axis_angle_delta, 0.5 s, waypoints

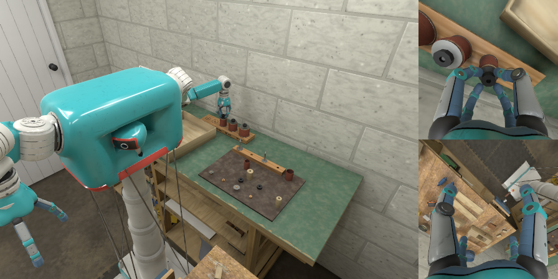R 298 -379 454, 1 -9 -100, 2 100 -9, 126, tips 0 -73 123, 72 0 123, 0 72 123, -72 0 123. L -92 741 105, 0 0 -100, -29 -96 0, 30, tips 0 22 123, 22 0 123, 0 -22 123, -22 0 124. Base. Camera 775 -360 901, -55 61 -58, 75 66 -1

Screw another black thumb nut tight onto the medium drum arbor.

right position: 0.0 0.0 0.0
left position: -0.1 0.1 0.1; rotation: 0.00 -0.01 1.00 59.8; gripper: 3.0; thumb: 0.0 0.0 0.0; index: -0.1 0.0 0.0; middle: 0.0 0.0 0.0; ring: 0.0 0.0 0.0
base: 0.0 0.0 0.0
